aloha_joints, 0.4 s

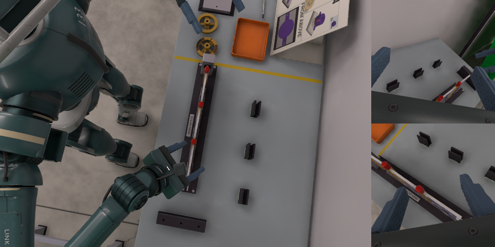R joints 89 79 -90 138 -106 44 21, 408 -173 268, 52 52 -68, 70 -71 0, 70. L joints 30 51 -2 139 -103 64 16, 416 148 409, 63 -72 -29, -72 -68 11, 110. Torso joints 488. Base. Camera 410 -262 1070, -4 21 -98, 98 18 0
[0.517, 0.893, -0.040, 2.430, -1.797, 1.108, 0.278, 1.00, 1.556, 1.375, -1.575, 2.413, -1.859, 0.769, 0.372, 0.64, 0.488, 0.000, 0.000, 0.000]

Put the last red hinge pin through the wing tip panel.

done
